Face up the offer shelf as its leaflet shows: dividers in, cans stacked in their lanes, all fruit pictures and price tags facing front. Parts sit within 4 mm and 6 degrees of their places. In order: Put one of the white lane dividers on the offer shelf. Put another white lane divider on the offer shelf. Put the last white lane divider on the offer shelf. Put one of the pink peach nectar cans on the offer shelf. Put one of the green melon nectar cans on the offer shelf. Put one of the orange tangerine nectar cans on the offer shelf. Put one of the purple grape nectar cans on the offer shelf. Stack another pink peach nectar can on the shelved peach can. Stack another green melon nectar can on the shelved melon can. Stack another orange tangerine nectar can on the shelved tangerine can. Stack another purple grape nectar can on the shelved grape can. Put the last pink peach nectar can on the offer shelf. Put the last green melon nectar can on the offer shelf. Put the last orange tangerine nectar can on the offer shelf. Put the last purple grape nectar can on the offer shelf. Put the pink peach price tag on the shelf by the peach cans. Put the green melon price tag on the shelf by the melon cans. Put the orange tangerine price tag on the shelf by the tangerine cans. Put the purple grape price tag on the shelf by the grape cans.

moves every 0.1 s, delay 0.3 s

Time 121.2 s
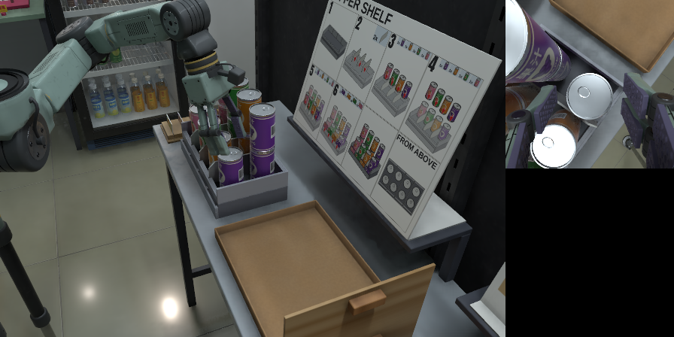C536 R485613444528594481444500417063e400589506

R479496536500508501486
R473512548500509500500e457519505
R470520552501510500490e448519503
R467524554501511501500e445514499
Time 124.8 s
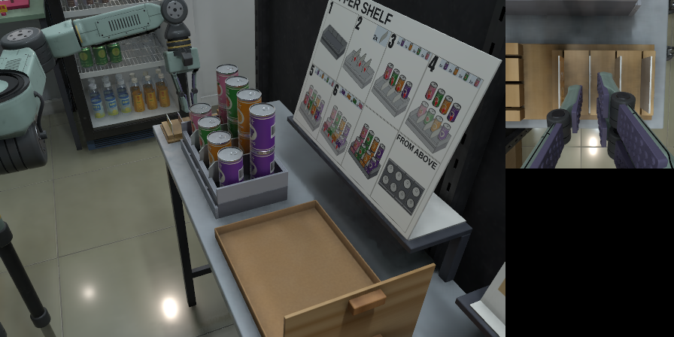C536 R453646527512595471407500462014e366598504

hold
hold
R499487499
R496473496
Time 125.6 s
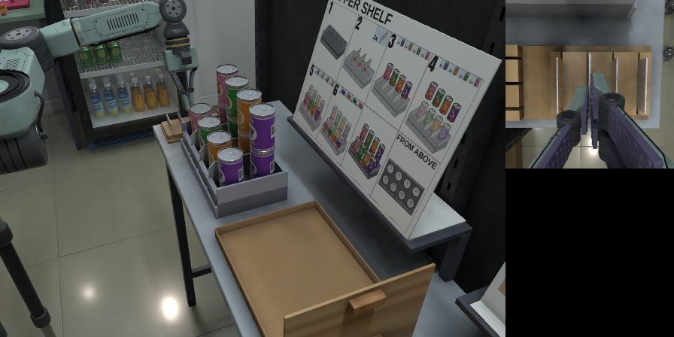C536 R451640525512595472407501463001e363595503

R496489448500500497500
R516492449500500497500e496493497
R525501456500501498500
R523511466500501498500
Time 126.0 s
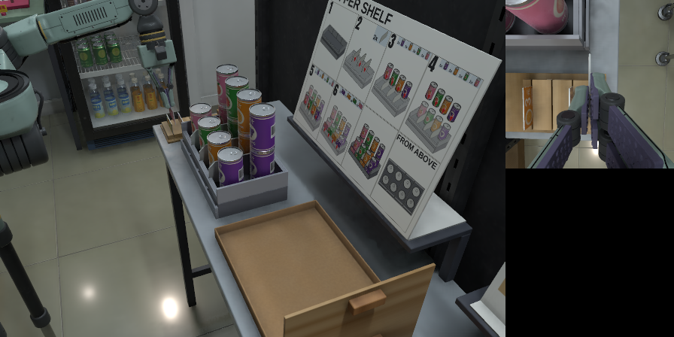C536 R443632507517595475408507462001e348594496

R514520480
R505522493
R501516498
hold
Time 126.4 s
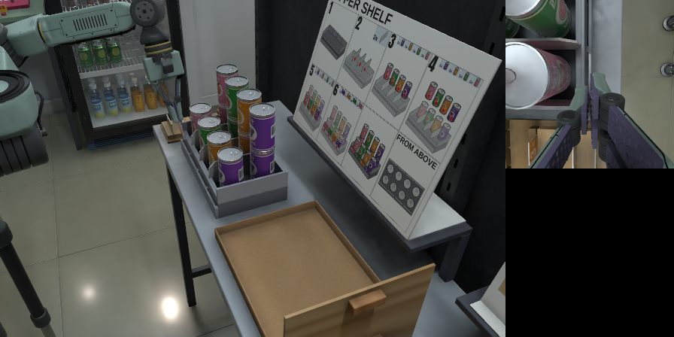C536 R451636493519595475407509463001e351593497

hold
hold
R502502501500499499500
R504504501
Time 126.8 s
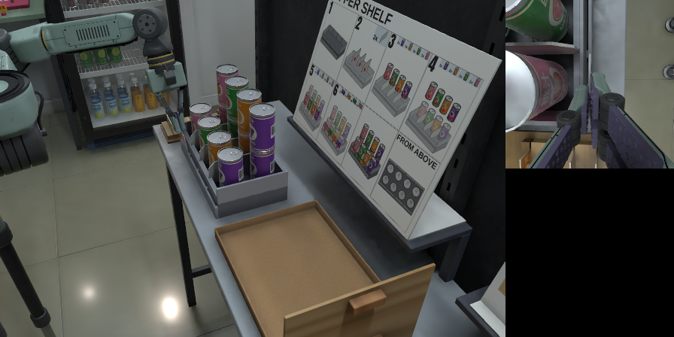C536 R451640492519595475407509463001e351596498

R503505501
R501505501
R500506500
R500506500
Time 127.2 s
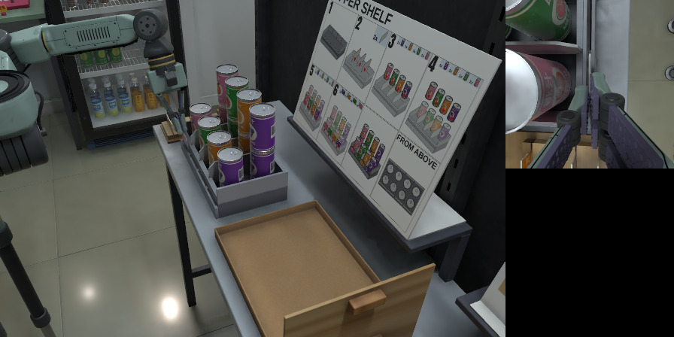C536 R452641492520595475408510463001e351596498

hold
hold
hold
R501500500500500500514
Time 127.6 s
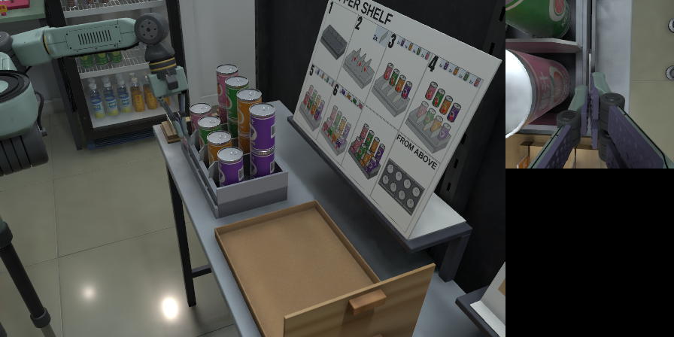C536 R452643493520595475408510462001e351598498

hold
R500500500500500500504
hold
hold
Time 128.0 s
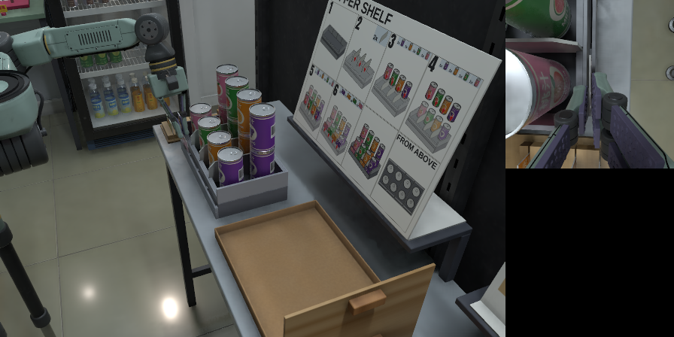C536 R453643493520595475408510463012e351598498

hold
hold
hold
hold
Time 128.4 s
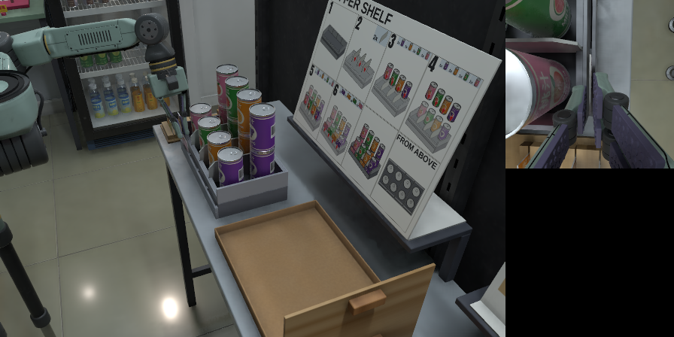C536 R452643493520595475408510462006e351598498

R503498501
R505496502
hold
R501499500
R499499500
R498498499
